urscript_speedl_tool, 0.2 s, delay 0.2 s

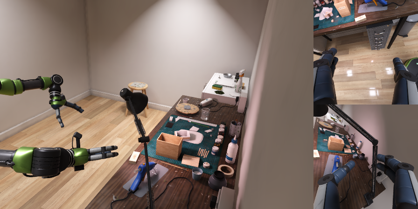R -141 522 717, 85 13 50, 48 -58 -66, 49, tips 0 -34 145, 12 32 146, -12 32 146. L -459 654 1215, 68 71 -19, -50 25 -83, 126, tips 0 75 145, 12 -74 147, -12 -74 147. Camera 1601, 2 41 91, 100 -6 0

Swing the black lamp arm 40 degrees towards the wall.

speedl(in_tool([0.011, 0.063, 0.117, -0.05, 0.26, -0.60]), a=5) # right
rq_move(153) # right
set_thumb([0.000, 0.000, 0.000]) # right
set_index([0.000, 0.000, 0.000]) # right
set_middle([0.000, 0.000, 0.000]) # right
speedl(in_tool([0.000, 0.000, 0.000, 0.00, 0.00, 0.00]), a=5) # left
rq_move(0) # left
set_thumb([0.000, 0.000, 0.000]) # left
set_index([0.000, 0.000, 0.000]) # left
set_middle([0.000, 0.000, 0.000]) # left
